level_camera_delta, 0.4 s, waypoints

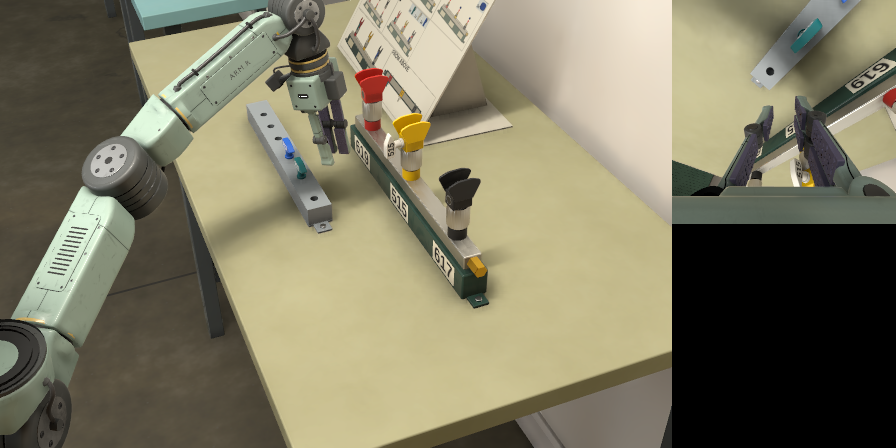R -45 791 1242, 17 98 -7, 42 -1 91, 27. Base. Camera 921, -3 61 79, 100 5 0

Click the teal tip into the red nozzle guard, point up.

R467503529540559548499 B499500500
